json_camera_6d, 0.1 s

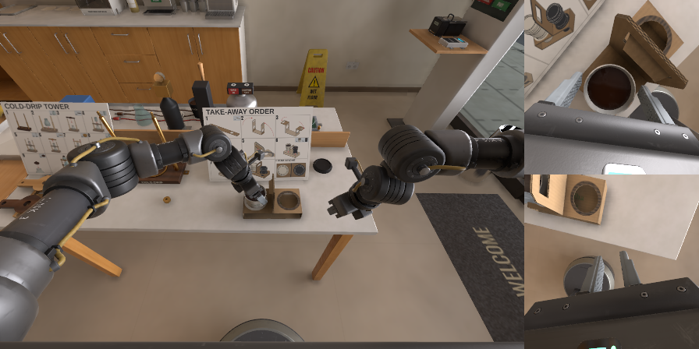R 214 97 625, -14 36 92, 90 -33 27, 27. L -20 59 780, 32 45 83, 51 66 -55, 91. Base. Head 0 50. Camera 734, 0 -64 -77
{"right": {"position": [0.214, 0.097, 0.625], "rotation": [-0.400, -0.872, 0.283, 0.905, -0.328, 0.272], "gripper": 0.027}, "left": {"position": [-0.020, 0.059, 0.780], "rotation": [0.799, -0.602, 0.012, 0.507, 0.662, -0.552], "gripper": 0.091}, "base": [0.000, 0.000, 0.000], "head": [0.000, 0.871]}

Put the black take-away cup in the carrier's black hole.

{"right": {"position": [0.214, 0.097, 0.625], "rotation": [-0.400, -0.872, 0.282, 0.905, -0.328, 0.271], "gripper": 0.027}, "left": {"position": [-0.035, 0.041, 0.742], "rotation": [0.782, -0.622, 0.033, 0.536, 0.646, -0.544], "gripper": 0.091}, "base": [0.000, 0.000, 0.000], "head": [0.003, 0.871]}
